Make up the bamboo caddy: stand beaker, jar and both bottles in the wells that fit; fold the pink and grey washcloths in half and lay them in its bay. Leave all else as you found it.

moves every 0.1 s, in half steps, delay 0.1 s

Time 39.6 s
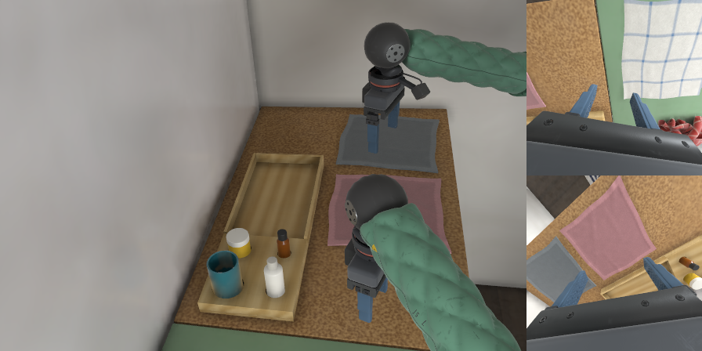C536 R553670500500600501449501414100e672655519 L531686401500600500447500415057e582651285

R511534520499460501500e507458543 L519522559500524500500
R511534517499460501495 L519522559501526501500
R509534516500460500500 L519522559501526501500
R509534516500458500495 L520522560500528500496
R509534519500460500500 L519524562500528500500
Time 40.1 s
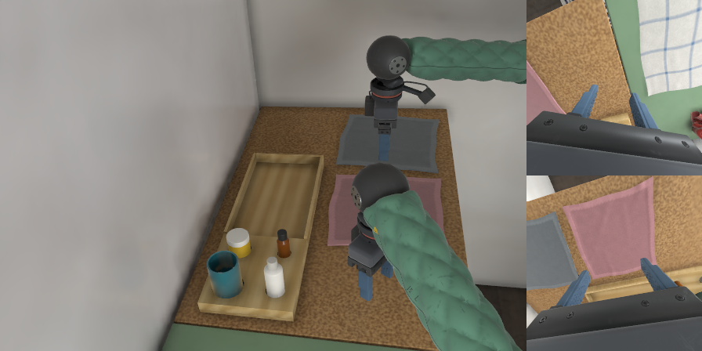C536 R554678505500600500483500401085e677648530 L535691416500600500430500429053e579657297

R509534519500460500495 L520524560500526500500
R511534517500460500500 L522522562501526501500
R511534517500460500495 L519522562500526503497
R511534517499460501500 L519524562500528500500
R511534517499460501495 L520524560500528500500
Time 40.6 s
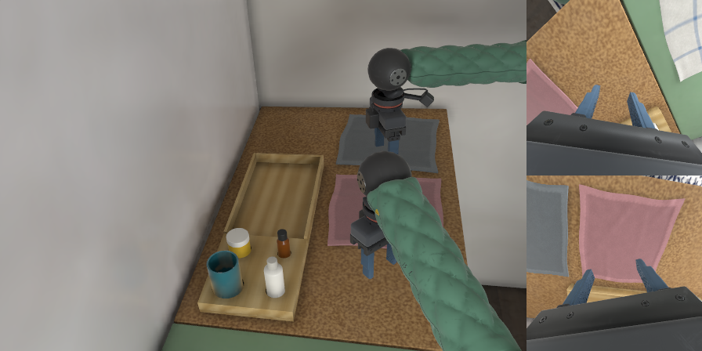C536 R556686509500600500515500401075e680648534 L539697430500600500416500446050e577662310

R509536516500458500500 L520524560500526500500
R508534517500460500495 L519522562501526501497
R508534517500460500500 L519522562501526501500
R511534517500460500495 L519522562500526500500
R511534517501460501500 L520522560500526500500
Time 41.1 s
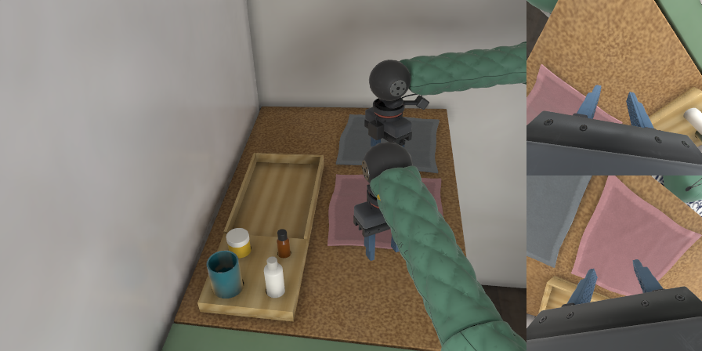C536 R558696514500600500553500415060e683647536 L544703448500600500405500470047e575665324

R511534517501460501495 L520524560500526500497
R509532516500460500500e494486505 L520522560501526501500
R509534516500460500495 L519522562501528501500
R509534519500460500500 L519522562500528500500
R509534519500460500496 L519524559500526500497
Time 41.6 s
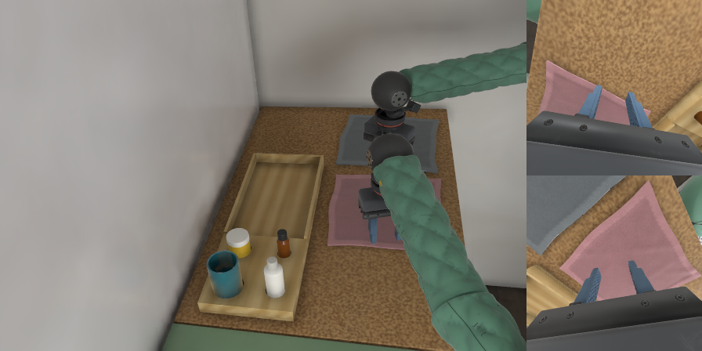C536 R560705518500600500580500440050e685646539 L549709463500600500400500494044e574668338

R509532519499460501500 L518522560501524501500
R509532516499460501495 L518522554501524501500
R509532516500462500500 L517518547500520500500
R508528514500466500500 L513512537500516500500
R507520510501476501500 L510508526500512500500
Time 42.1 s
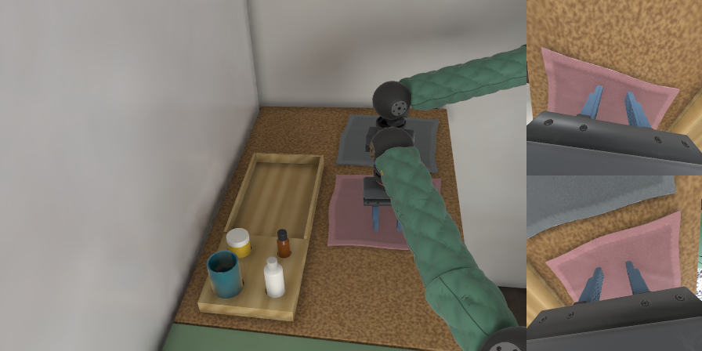C536 R562714523500600500596500471041e687646540 L553715477500600500401500514041e574668352

R505514506501484501500 L507506516
hold
hold
hold
hold
L503500500500502500500
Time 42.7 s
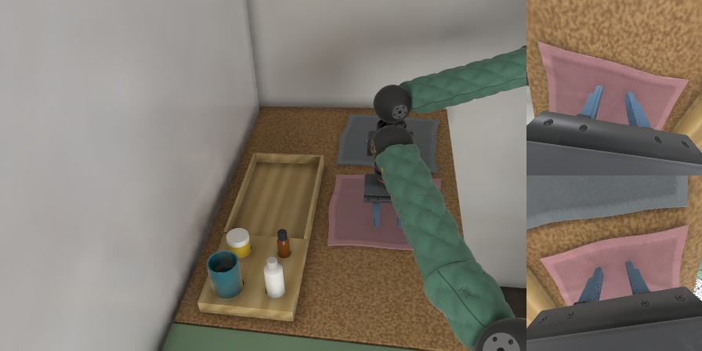C536 R562716524500600500598500481041e688646541 L554716480500600500402500518041e574669355

R504500499 L504498502
hold
hold
hold
R501510499 L502510496
R500520497500498500500 L502522493501498501500
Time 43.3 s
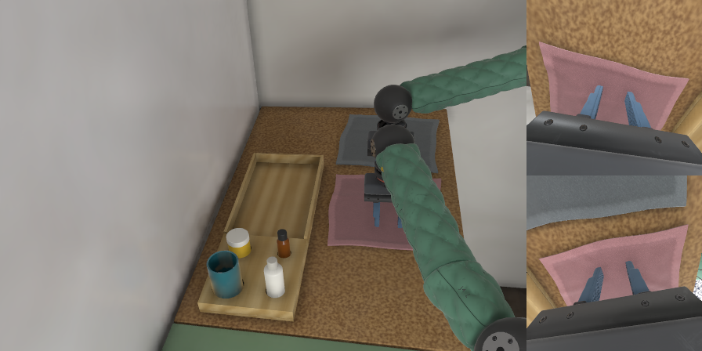C536 R562716524500600500598500481041e688646541 L554715480500600500402500519041e574668355

R502528496 L503530492
R500526497 L503528494
R501522499 L503524497
R501518499 L501520499
R503512500 L503512500
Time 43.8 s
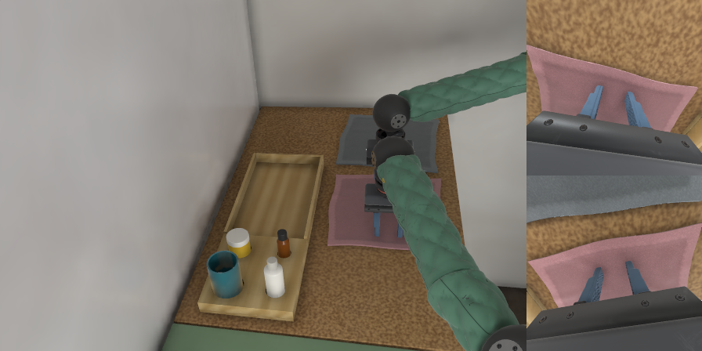C536 R562722523500600500598500482041e687648538 L554722479500600500402500518041e576670354

R504506502500500500497 L503504500500500500497
R503506500500500500496 L503506500500500500496
R503506500500500500509
hold
hold
R503506500500500500490 L501504499499500501490
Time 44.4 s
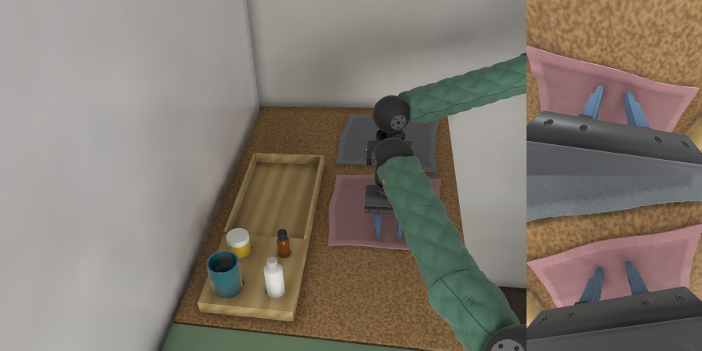C536 R562722523500600500598500482039e686649538 L554722479500600501402500518038e576671354

R503506500500500500490 L501504499499500501490
R504506502500500500490 L503506500500500500490
R504506502500500500490 L503504500500500500490
R504506502500500500490 L503504500500500500490
R504506502500500500490 L503506500500500500490
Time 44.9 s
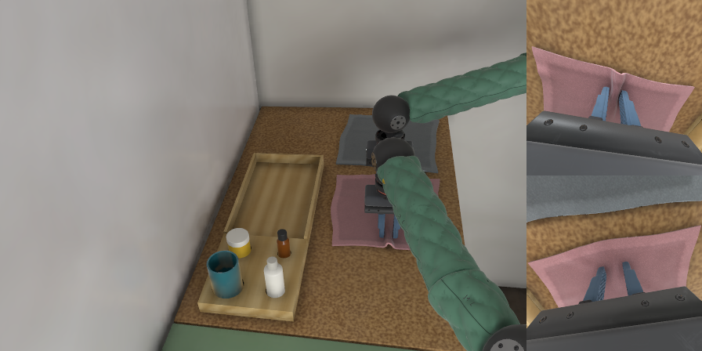C536 R562722523500600500598500482023e686649538 L554722479500600500402500518012e576670354

R504506502500500500490 L501504499500500500494
R504506502500500500490
R504506502500500500493
hold
R504504502 L503504500500500500496
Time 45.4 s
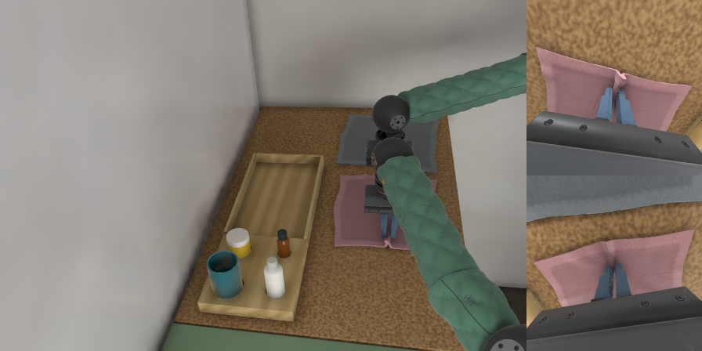C536 R562722523500600500598500482008e686649538 L554722479500600501402500518009e576670354

R504494502 L503494500
R504484502500500500497 L503482500
R504476502 L501474499
R503472500 L503470497
R504480499 L504480499
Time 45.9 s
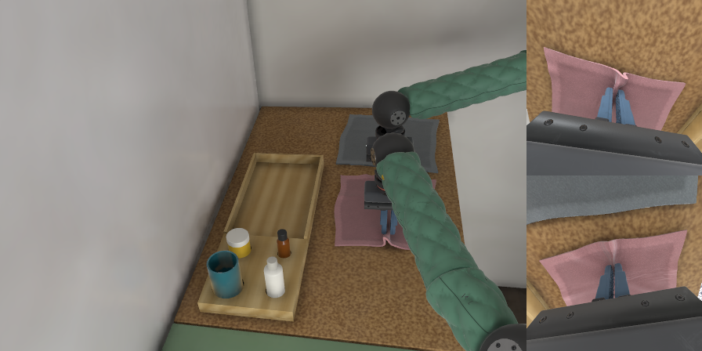C536 R562719523500600500598500482005e687648539 L553719479500600501402500518008e575670354

hold
R503500500501500501507
hold
hold
hold
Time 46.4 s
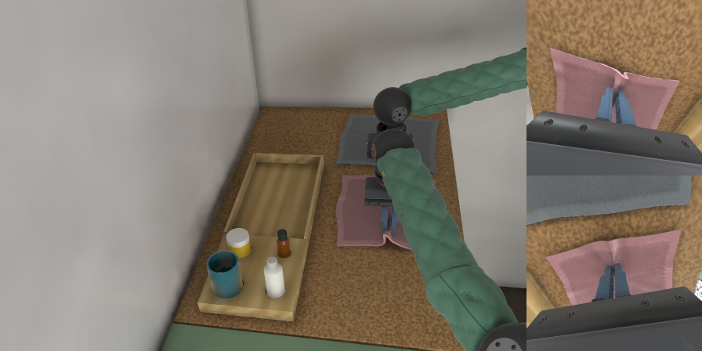C536 R562717523500600500598500482005e687647540 L554717479500600501402500518008e575669354

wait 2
R503486500 L501486499
R503470500e484480504 L501468499
R501438501e487468512 L503440500
R503414500e488460517 L503416500
R504394502 L503394500
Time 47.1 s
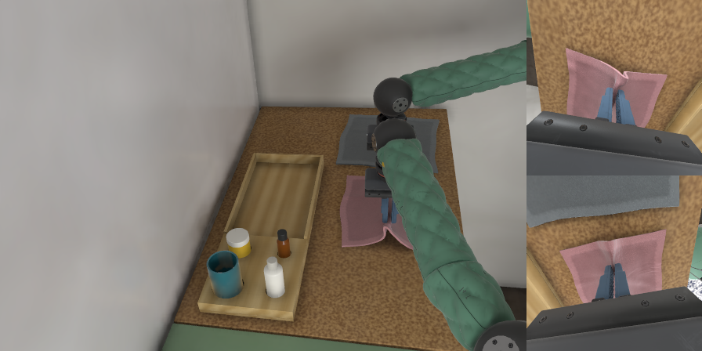C536 R562708523500600501598501482005e687644542 L554708479500600501402500518008e574668353

R504386502 L503386500e467456526
R503392500 L503392500e448430521
R503404500 L503404500e436406513
R503430500 L501428499e450422511
R503456500 L503454500499500499500e468448513
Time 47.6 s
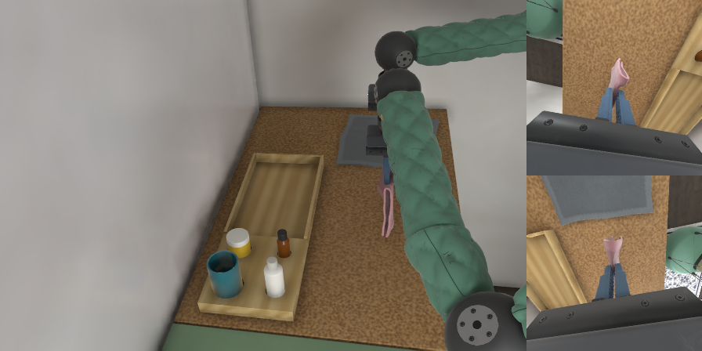C536 R562683523500600500598501482005e687633548 L554683479499600501402499518008e563653354

R503480500 L504480499e483472514
hold
L503502500
hold
hold
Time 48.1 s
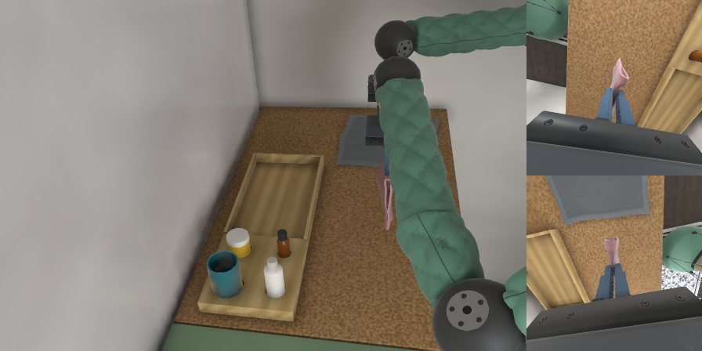C536 R562677523500600500598500482005e686631549 L554677479500600500402500518008e559646354

hold
hold
hold
B501502500
B504506500
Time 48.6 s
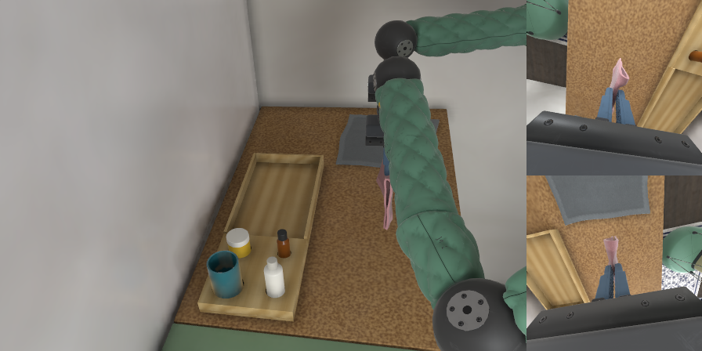C536 R562677523500600500598500482005e686631549 L554677479500600500402500518008e559646354

B508510500
B512515500
B515520500
B518525500
B521528500
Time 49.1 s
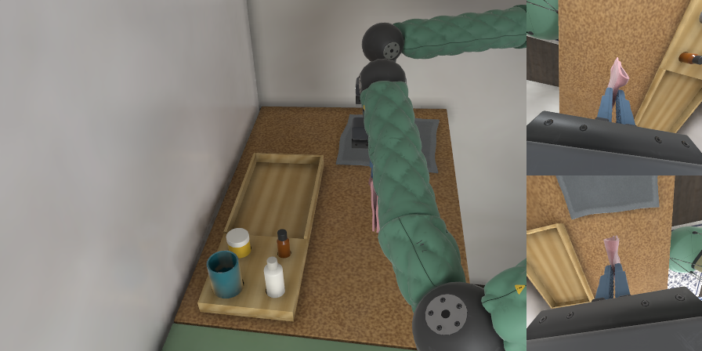C536 R553677521500600500598500482005e679631547 L545677477500600500402500518008e551646353

B523531500
B525533500
B527535500
B527536500
B526535500
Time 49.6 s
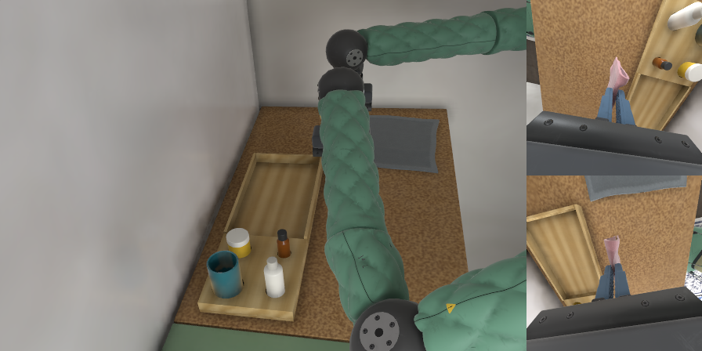C536 R532677517500600500598500482005e659631543 L524677472500600500402500518008e531646348

B526535500
B525533501
B524531501
B520527500
B518524500
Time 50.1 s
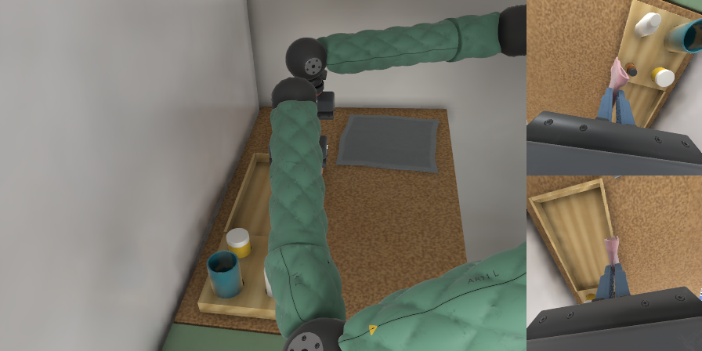C536 R511677512500600500598500482005e638631538 L503677467500600500402500518008e510646343

B514519500
B511514500
B507510500
hold
hold
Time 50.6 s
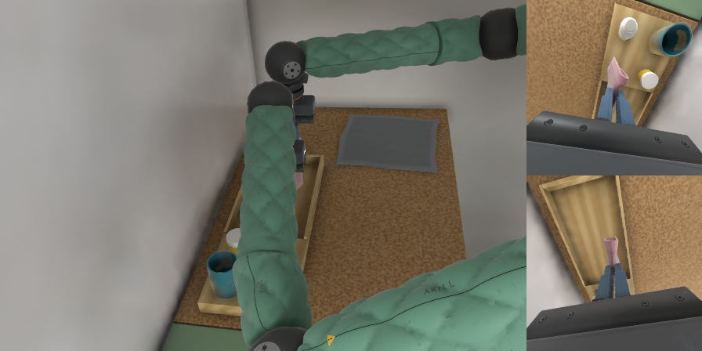C536 R502677510500600500598500482005e627631536 L494677465500600500402500518008e499646341

hold
hold
hold
hold
hold
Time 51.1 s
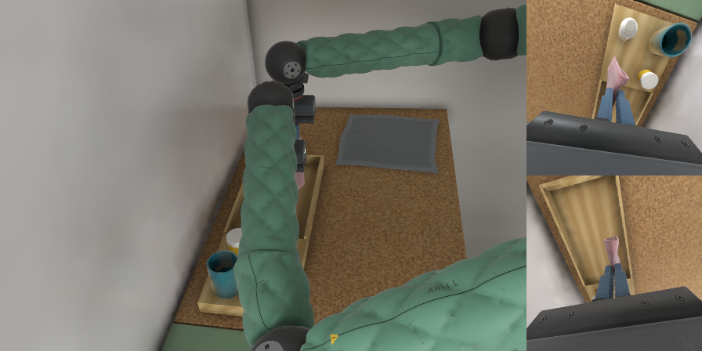C536 R502677509500600500598500482005e627631535 L494677465500600500402500518008e499646341

hold
hold
hold
hold
hold
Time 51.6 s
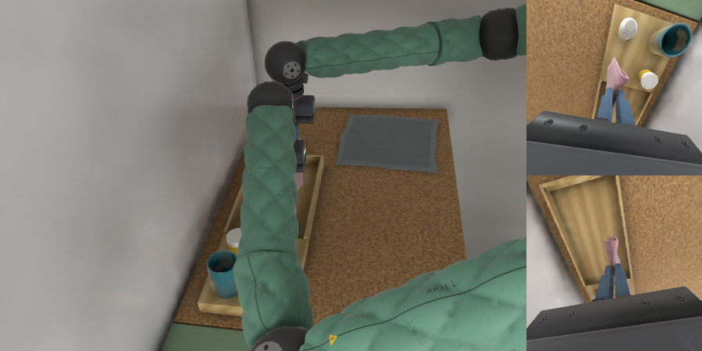C536 R502677510500600500598500482005e627631535 L494677465500600500402500518008e499646341

hold
hold
hold
hold
R512500508500500503500 L512500508500500503500
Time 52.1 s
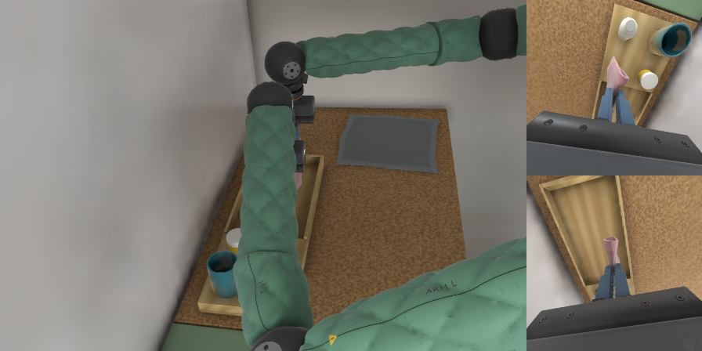C536 R502677510500600500598500482005e627631535 L494677465500600500402500518008e499646341

R525500518501502507500 L523502519501500507500
R545502537502502514500 L543502537502502514500
R563504550504502519500 L560502550503502521500
R576506561503502524500 L571502559505502526500
R577506565505502526500 L575504566505502526500
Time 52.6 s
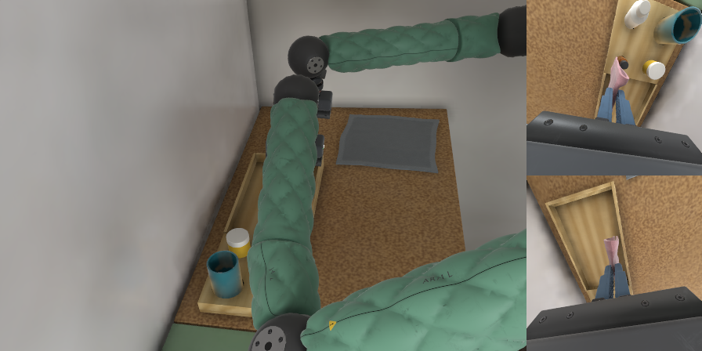C536 R512678518489599503598511481005e639633541 L503678473489599502402489519008e500648347

R564506566505502528500 L560504567506502527500
R543506567505502528500 L539508568506502530500
R494508555503502521500 L490508553503502521500
R446508542502500511500 L445508540502502511500
R414506525503500506500 L414506525
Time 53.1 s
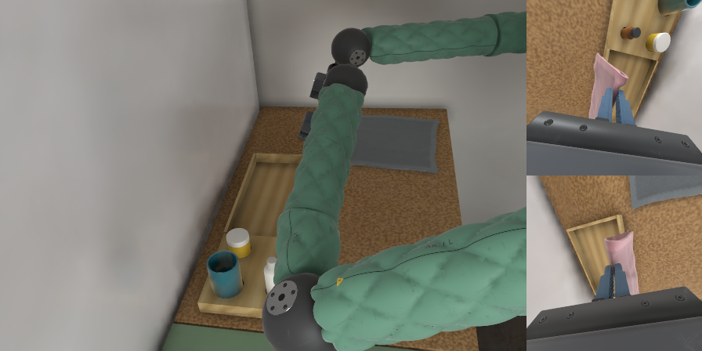C536 R520679534468595506592533480005e663636549 L511679490468594506408467519008e503649363

R409504516 L409508516503500503500
R412504514503500503500 L409504514
R413502515503500506500e409484470 L413502515501500504500e488472517
R417502517 L416502515501500504500
R414502517501500504500 L412502517501500504500
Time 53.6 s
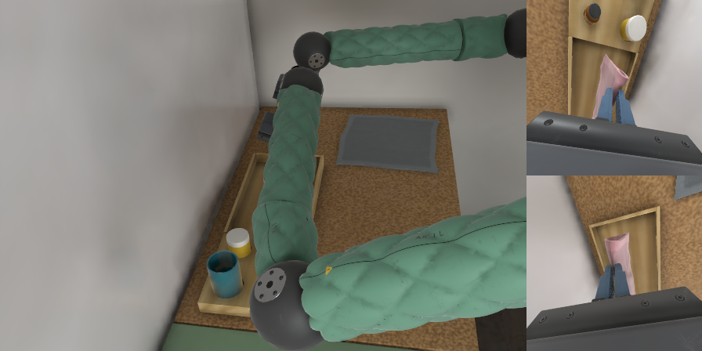C536 R497681540465594507592535481005e645635543 L488681496465594507409465520008e501644366

R412504517501500504500 L412504517501500504500
R417508517503502506500 L417508514501500504500
R439520511 L439520511501500504500
R472532505503500503500 L469534505
R511542498 L510544496
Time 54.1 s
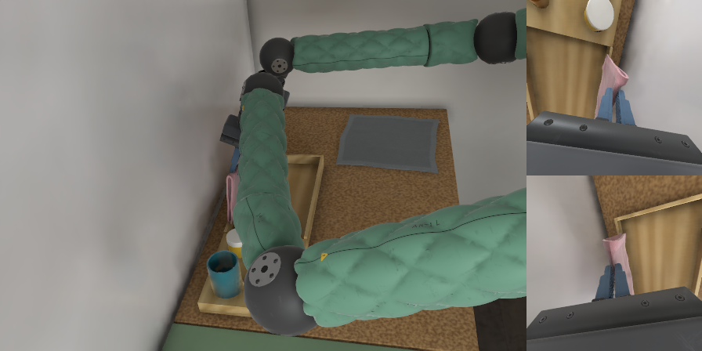C536 R477684544463593508590538481005e626632534 L468684500463592508410462519008e500640369

R543544493 L541544492501500501500
R557544491 L557544488
R557548491 L557548488
R550548489 L550550489e514520506
R547552489 L547552489
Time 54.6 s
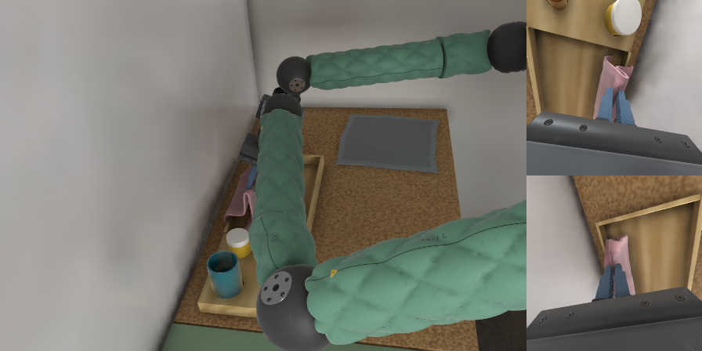C536 R487696542462592508590539481005e635639536 L478695497462592508410461519008e503647366

R547552489 L547552489
R548552490 L547550489
R547548489 L547550489
R548550490 L547548489
R547550489e528518501 L548550490
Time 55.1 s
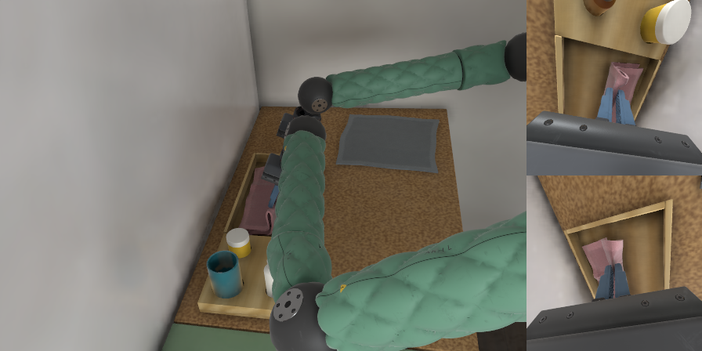C536 R499709539462592508590539481005e646647537 L490709495462592508410461519008e506653364

R546550490e525516501 L546548490
R536538491 L536540491
R524526494 L524528494
R513514496 L514516495
hold
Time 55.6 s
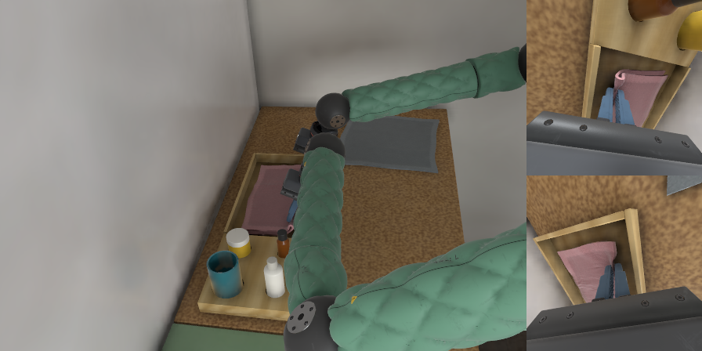C536 R508718537462592508590539481005e655651538 L499718493462592508410461519006e510660362

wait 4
L499500499
hold
hold
hold
R501500499500500500511 L501500499500500500509
hold
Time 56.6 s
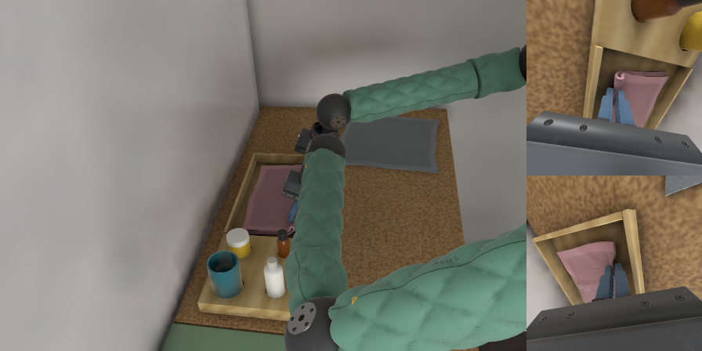C536 R508719537462592508590539481005e655651538 L499719493462592508410461519006e511660362

hold
hold
R501494499 L500494497
R501484499 L500484497
R503462500 L503462500
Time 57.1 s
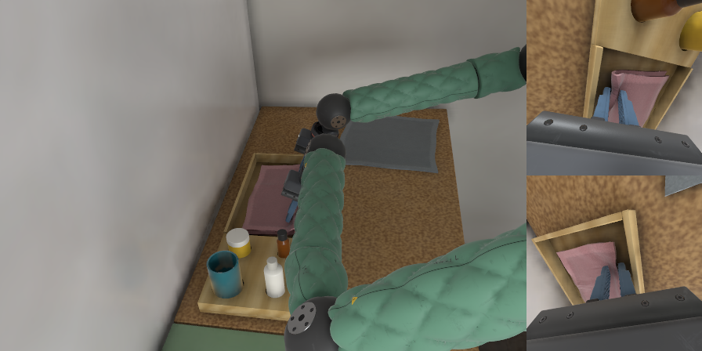C536 R508718537462592508590539481016e655651538 L499718493462592508410461519015e510660362

R504438499 L507438502
R521436513499500499503 L522436518500500497503e489474532
R548456537499502493500 L548456543499502493500
R576484561498502489506 L573484563496502490505
R584504567496502487500 L582504571496502487500
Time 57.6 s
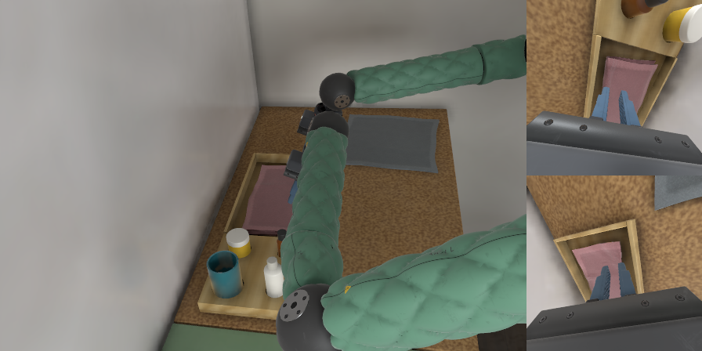C536 R513706541464593508591537480019e660646543 L504706497464593508409463520018e509656367

R587514570496502487503 L582512574496502487503
R585516568496502484500 L584516575498502486500
R585514565496502484503e537478520 L584514572498502486503
R585514565498502486500e536478518 L582514571498502486500
R585514565498502486503e536480515 L581514569496502487503
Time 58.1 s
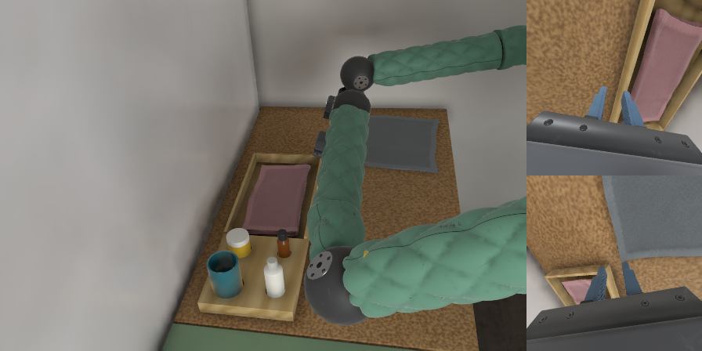C536 R535708559476597505594525478028e674642549 L525708516476597505406475522027e520660388

R584514567496502487500 L582514571496504487500
R584514567496504487503 L581514569499504487503
R584514567498504486500 L579514571499502487500e559488587
R584514567498502486503 L584516572498502486503
R583514565498502486500 L581512572498502486500
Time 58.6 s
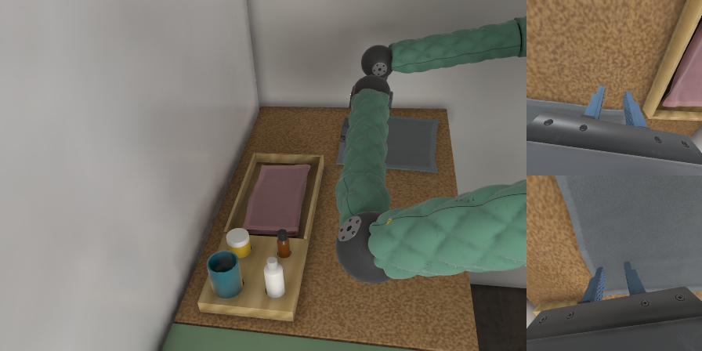C536 R557712577487599503596513475034e687637553 L546712535488599503404487525033e534661408

R583514562498502486500 L580514568499502487500
R574510556498502489500 L570512561499502490500
R559508546497502491503 L558510547497502491503
R539506530499502493500 L540504531499502493500
R521502513 L519502515
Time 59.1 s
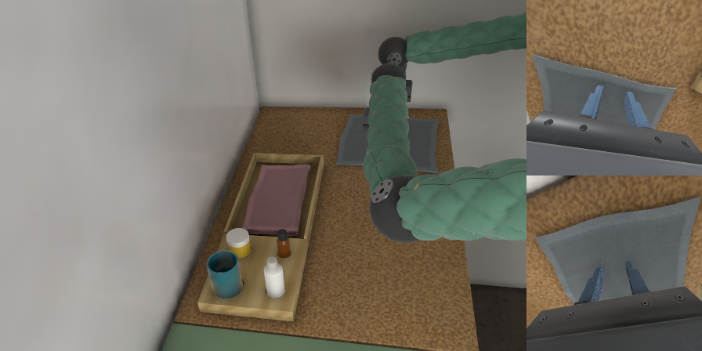C536 R576715592498600500596502473040e696634554 L565716553498600500404498527039e551658426

hold
L500500497
hold
hold
hold
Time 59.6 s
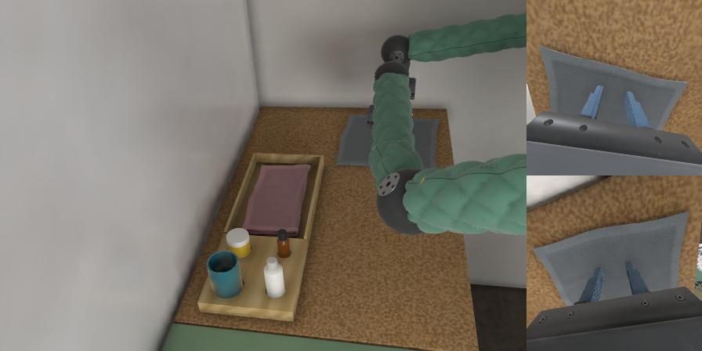C536 R579716594500600500596500473040e697634555 L568716555500600500404500527039e553658428

hold
R497500497
L500500497
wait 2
R500510497500498500500 L499510496500498500500
R497520497e475504499 L497520497
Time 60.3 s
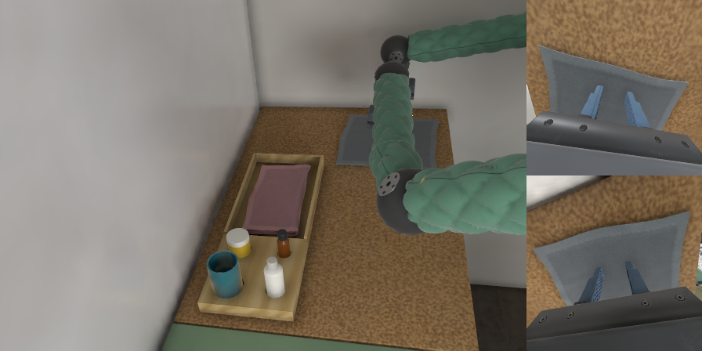C536 R579716594500600500596500473040e697634555 L568716555500600500404500527039e553658428

R496526496 L497528497
R496522498 L499524499
R500522497 L497522497
R500518497 L500516497
hold
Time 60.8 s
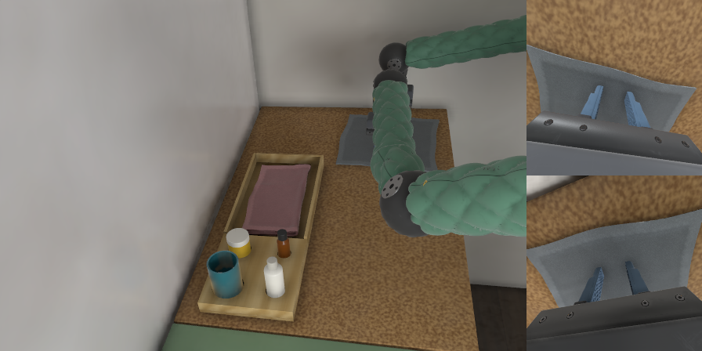C536 R578721594500600500596500474040e695635554 L567721555500600500404500526039e555659428

hold
L500506497
hold
hold
R500506497
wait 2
R500506497500500500490 L502506496500500500490
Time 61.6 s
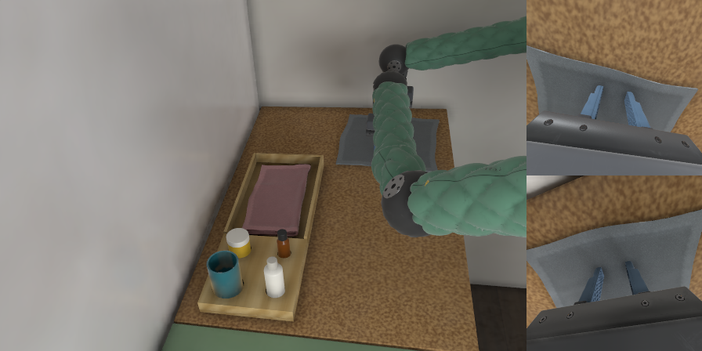C536 R578722594500600500596500473040e694636554 L567722555500600500404500526039e555659429

R500506497500500500490 L502506496500500500490
R502506496500500500490 L500506497500500500490
R502506496500500500490
R500506497500500500490 L500504497500500500490
R500506497500500500490 L500504497500500500490
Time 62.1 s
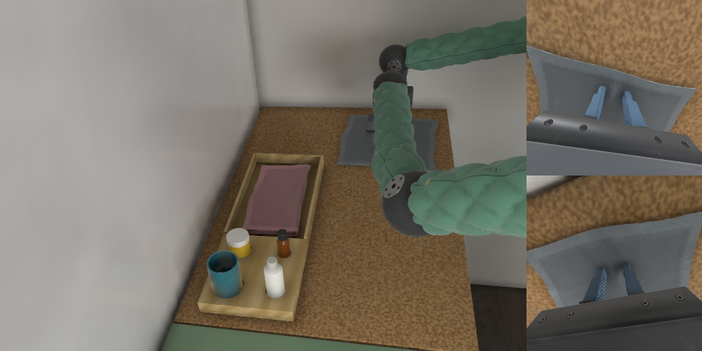C536 R578722594500600500596500474023e694636554 L567722555500600500404500526031e555659429

R500506497500500500490 L500506497500500500490
R502506496500500500490
R503506497500500500493
L500504497500500500490
R500506497500500500496 L500504497500500500490
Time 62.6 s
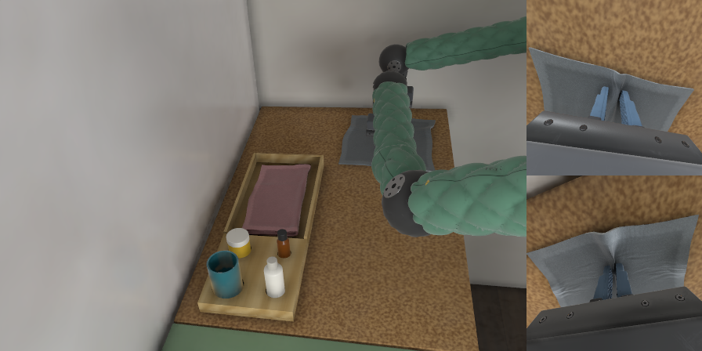C536 R578722594499600500596500474009e694636554 L567722555500600500404500526014e555659429

L500506497500500500493
hold
L500506494500500500497
R503504497 L502504496
R503494497 L499494496
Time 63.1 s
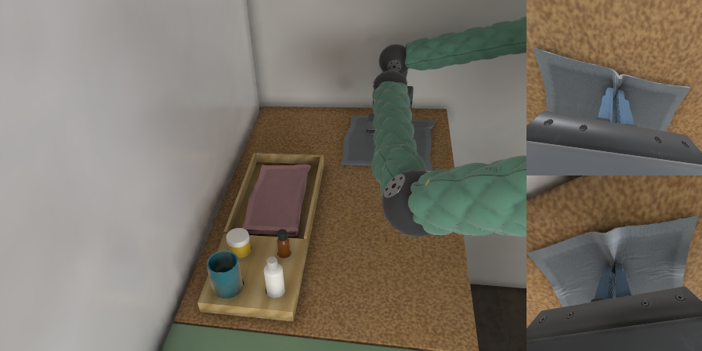C536 R578722594499600500596501474007e694636554 L567722555500600500404500526006e555659429

R503484497501500499500 L499482496
R503474497501500499505 L499474496e495478513
R502470496 L502472496501500501507
R500478497 L502480496
hold
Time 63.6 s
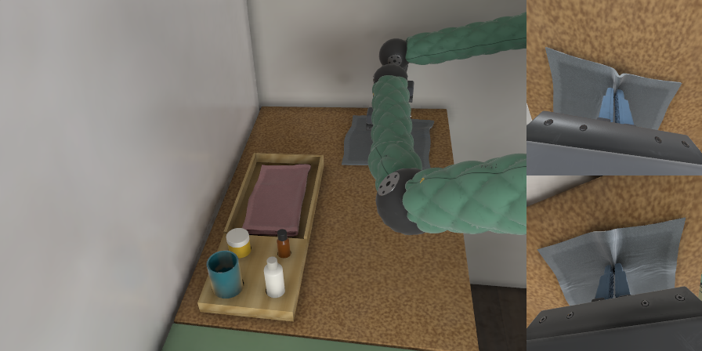C536 R578717594500600500596500474006e695634555 L567717555500600500403500526005e553658428

hold
hold
hold
hold
hold
hold
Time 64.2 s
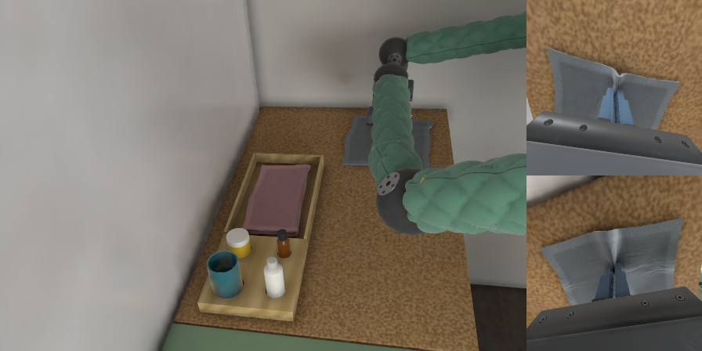C536 R578717594500600500596500474006e695633555 L567717555500600500404500526005e553658428

R500486497501500501500 L500486497
R500468497501500504500 L500470497500500503500
R501438499501500507500 L500440497501500507500
R503414497503500509500 L500416497503500509500
R501390499502500511500 L500390497502500511500
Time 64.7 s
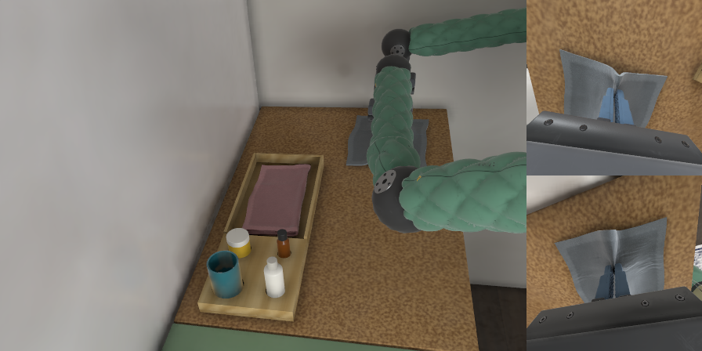C536 R578709594496600501596504474006e698631556 L567709555496600501404496526005e551656428

R497386494502500511500 L500386494502500511500
R489386488501500513500e512462513 L492388486502500514500e472448517
R478398474502500511500 L478398474501500513500
R456426453501500507500 L458428452501498507500
R439460431501498501500 L442458431
